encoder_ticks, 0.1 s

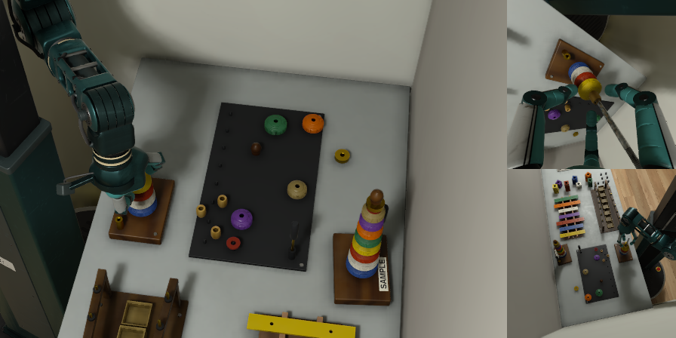R joints 120 -3 108 -8 -95 -144, -18 -223 139, 43 18 -88, 82 33 47, 49, tips 0 -33 153, 28 16 153, -28 16 153. Torso joints 830. Base. Camera -667 -820 1332, 52 28 -81, 49 -87 1
3415,2013,3278,1962,962,413,49,0,-33,153,28,16,153,-28,16,153,830,0,0,2048

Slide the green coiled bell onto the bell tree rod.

3427,2047,3251,1964,956,401,68,0,-42,153,37,21,153,-37,21,152,830,0,0,2048
